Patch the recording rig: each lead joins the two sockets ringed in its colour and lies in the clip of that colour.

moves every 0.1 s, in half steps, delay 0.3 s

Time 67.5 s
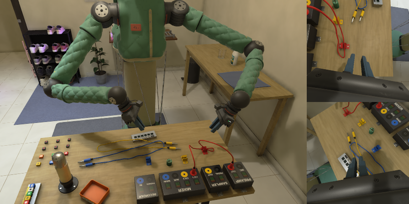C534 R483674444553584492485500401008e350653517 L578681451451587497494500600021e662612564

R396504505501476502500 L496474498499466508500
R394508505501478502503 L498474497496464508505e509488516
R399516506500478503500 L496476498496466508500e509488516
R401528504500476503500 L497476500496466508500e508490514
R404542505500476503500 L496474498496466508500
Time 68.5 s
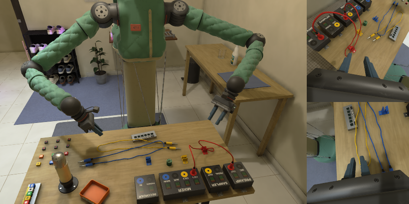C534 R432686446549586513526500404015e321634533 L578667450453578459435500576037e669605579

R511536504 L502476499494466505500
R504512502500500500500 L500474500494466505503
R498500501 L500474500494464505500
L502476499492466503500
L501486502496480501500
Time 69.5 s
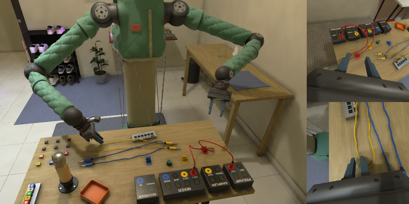C534 R433698447548587514527500404015e323639534 L578657449474571434407500537044e670607584

R500500503 L500500503
R501500502
hold
hold
R500502503
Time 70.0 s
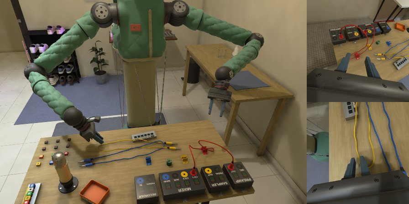C534 R433698447548587513527500404015e323639534 L578656448474571434407500537044e670607584

hold
R498506501
R497516500
R497524500
R498522501
R498518501e513514498
R498518501e513514498
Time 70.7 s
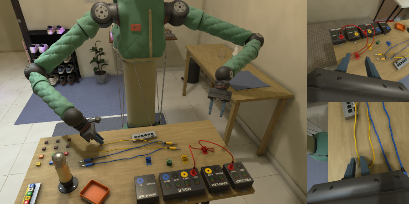C534 R433700447548587514527500404015e324640534 L578656448474571434407500537044e670607584

R500512503e512510496
R500506503
hold
hold
R500506503500500500485
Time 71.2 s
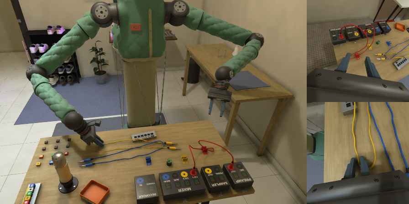C534 R433704447548587513527500404015e325641535 L578656449474571434407500537044e670606584

hold
hold
hold
hold
hold
R490488497
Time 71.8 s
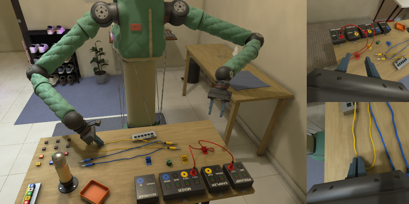C534 R432704447548586514527500404003e325642535 L578656449474571434407500537044e670607584

R475468494
R462448493
R454436492
R452430489
R449426488
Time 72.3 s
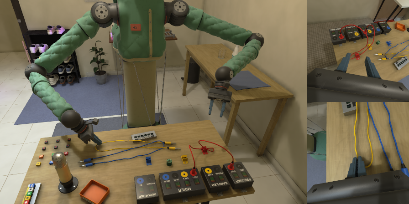C534 R428697445548587513527500404003e322637536 L578657448474571434407500537044e670607584

R452428489
R453426488
R462422489
R471420492
R480418493500500497500
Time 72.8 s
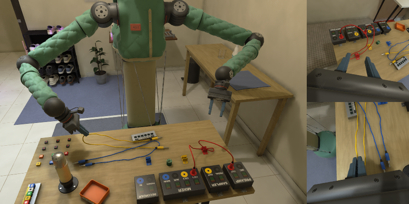C534 R413675441548587513527500404003e314625537 L578656448474571434407500537044e670607584

R486418495
R496416495500500497500
R508414497502500496500
R526416498
R542414499500498497500
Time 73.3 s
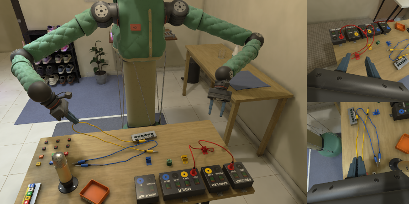C534 R410654439550586513527499404003e310616536 L578656448474571434407500537044e670607584

R558420501500498497500
R570426503500500497500
R577428502502500496500
R575428504
R578428504500500497500
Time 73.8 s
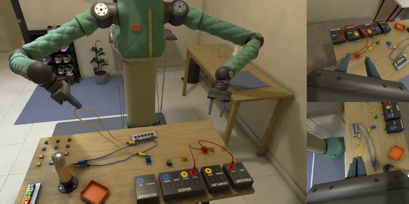C534 R422632439552584515527500404003e316615526 L578656448474571434407500537044e670607584

R578432504499500496500
R581436504
R584438505500500497500
R585444504502500496500
R587448502
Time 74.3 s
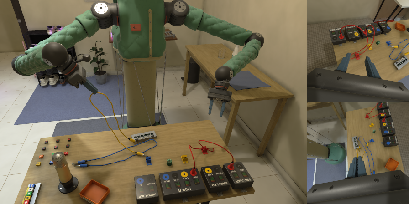C534 R444612439554583515528500404003e328617510 L578656448474571434407500537044e670606584

R590452503
R592454503
R591458504500502497500
R589460506
R578468504499500496500
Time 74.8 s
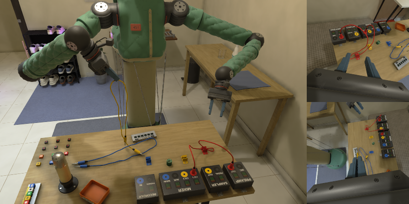C534 R468598439555582516528500404003e347616492 L578657448474571434407500537044e670606584

R567476502
R561480502
R557480502
R534488502
R510498503
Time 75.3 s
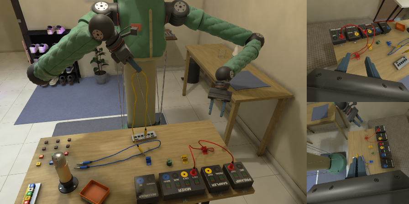C534 R490590439557581516527500404003e364613480 L579657448474571434407500537044e670606584

R495500504
hold
hold
hold
hold
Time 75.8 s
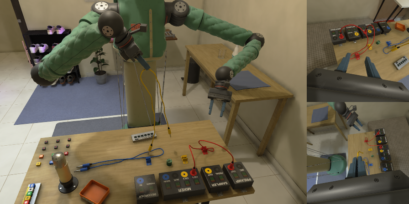C534 R495588440557581516527500404003e368612478 L578656449474571434407500537044e670606584

hold
R496500501
hold
hold
hold
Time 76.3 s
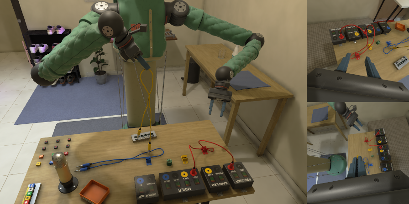C534 R495588439557581516527500404003e368612478 L579657448474571434407500537044e670606584

hold
hold
hold
hold
hold
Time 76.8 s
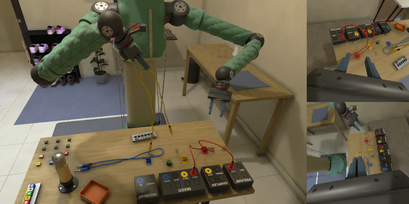C534 R495588439557581516527500404003e368612478 L579657448474571434407500537044e670606584

hold
hold
hold
hold
hold
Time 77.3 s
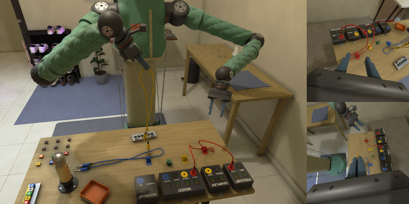C534 R495588439557581516527500404003e368612478 L579657448474571434407500537044e670606584

hold
hold
hold
hold
hold
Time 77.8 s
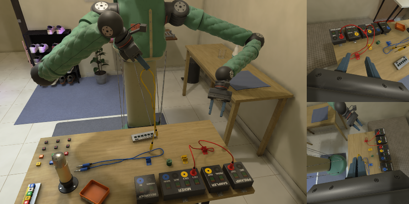C534 R495588439557581516527500404003e368612478 L579657448474571434407500537044e670606584

hold
hold
hold
hold
hold
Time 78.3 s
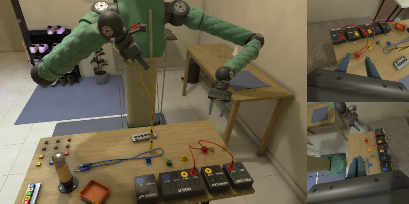C534 R495588439557581516527500404003e368612478 L579657448474571434407500537044e670606584

hold
hold
hold
hold
R497488502500508500500
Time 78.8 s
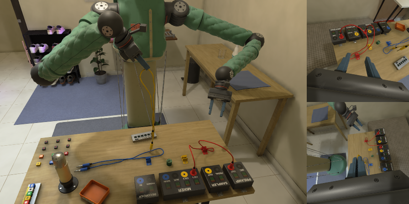C534 R495588439557581516527500404003e368612478 L579657448474571434407500537044e670606584

R498476501500516500500
R497468500500518500500
R497470500500518500500
R497470500500520500500
R499470498500520500500
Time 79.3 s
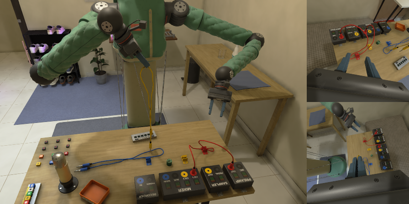C534 R495584439558581511518500402003e368610477 L579656448474571434407500537044e670606584

R502460496500526500500e516478485
R504450495500534500500
R508448494498538501500
R510448493498540501500
R513454490500538500500
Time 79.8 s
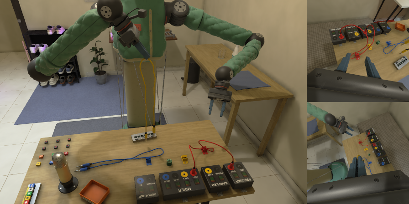C534 R496572437558581495491500400003e368604475 L579657448474571434407500537044e670607584

R517458490501538502500
R523464488501538502500
R526468485500538500500
R531474484500536500500
R535476484498538501500
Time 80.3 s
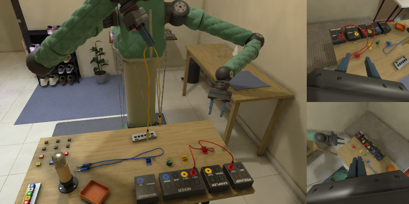C534 R501561434552582477459500409003e374592469 L579656448474571434407500537044e670607584

R540478483500538503500
R541482482501538502500
R543486480500538500500
R546490481500538500500e561454482
R542496479500538500500e549440486
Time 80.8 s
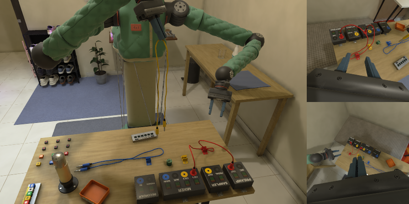C534 R513555428538583460427500432003e388582463 L579657448474571434407500537044e670607584

R534504479500538500500e546448488
R530512480500538500500e541448492 Le498502487
R527518480502538499500e542448493 L492500499500498500500
R521518482502536499500e536452495 L462492483499486498500
R518532484500534500500e539466496 L429496468498472501500
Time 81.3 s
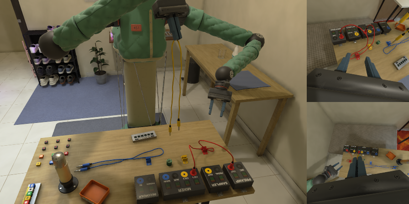C534 R523556422522584450409500459003e400568460 L578657449474571434407500537044e670607584

R513538480500528500500e539482496 L414490459496468501500
R510546483502522499500 L410490460497466500500
R507546480502518499500 L410488460497466500500
R505538474500518500500 L413486460496466501500
R501534472500518500500 L415488464494466499500e409558398
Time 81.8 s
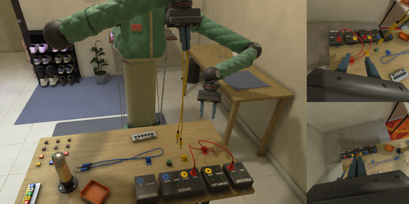C534 R529564416507584447401500487003e406561459 L562655440489569429401500515044e659622566

R501532472500516500500 L414488465496466498500
R501528474500510500500 L424490469497470500500
R502530479 L431492472497474500500e428498407
R502528479 L436500471496474498500e448444394
R503520470 L437516472496472498500e446424388
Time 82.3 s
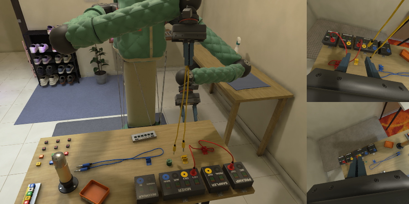C534 R530574408499585447400500502003e412564459 L540652429512567427401500484044e635638541

R502512463 L438534474499470498500e435436396
R503504468 L450554473499468498500e428454411
R502500476 L464566472497472500500e434468432
R503498480 L485562474e461466454
R503498480 L501554474500496500500e482450463
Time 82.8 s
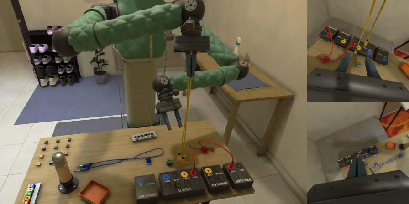C534 R531579399499585447400500502003e414566458 L524658421533565431410500457044e619623514

R504500479 L512552473e488446467
R501500482 L514550472e487448470
R500500490 L516550471e486466478
R497500500 L514542475e487494490
L506526488
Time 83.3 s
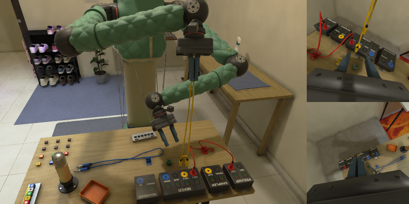C534 R532579393499585447400500502003e416566458 L524674413538564433413500451044e613610504

hold
hold
hold
hold
hold
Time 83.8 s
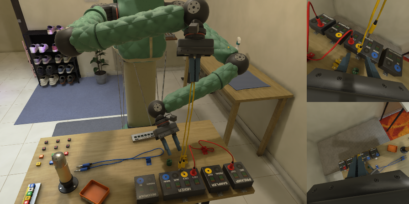C534 R532579393499585447400500502003e416566458 L526680409537564433413500451044e612609503

hold
hold
hold
hold
hold
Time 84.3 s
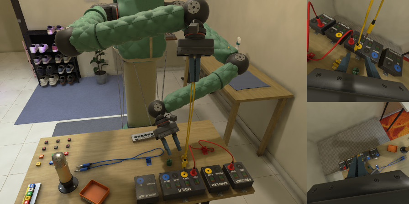C534 R532579392499585447400500502003e417566458 L526680409537564433413500451044e612609503

hold
hold
hold
hold
hold
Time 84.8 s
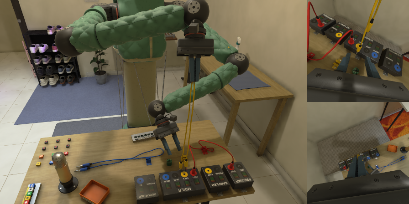C534 R532579392499585447400500502003e417566458 L526680409537564433413500451044e612609503

hold
hold
hold
hold
hold
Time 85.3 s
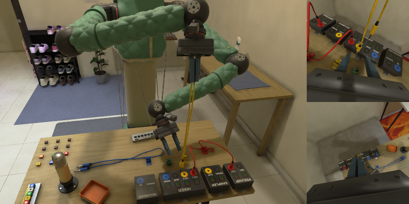C534 R532579392499585447400500502003e417566458 L526680409537564433413500451044e612609503

hold
hold
hold
hold
hold
